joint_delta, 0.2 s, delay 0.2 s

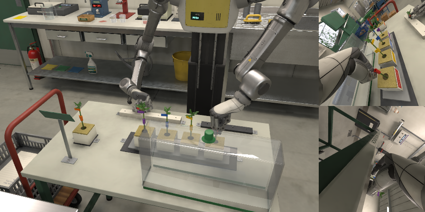R joints -20 25 -13 85 -45 47 -29, 452 -262 35, 98 17 -14, -16 99 5, 10, tips 17 32 122, 18 69 124, 7 47 80, -11 43 71. L joints 96 40 -134 98 120 12 -23, 662 127 139, 12 -5 -99, -41 91 -10, 0, tips 17 -42 134, 18 -56 136, 7 -48 68, -11 -47 60. Torso joints 858. Base. Camera 1500 142 776, -81 -24 -54, -27 96 -3

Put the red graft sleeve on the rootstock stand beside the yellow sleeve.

R499500500501500500500492t501505500i501494500m500500500r500501499 L497500501498498499501500t500501500m500500500r500501500 B500500500
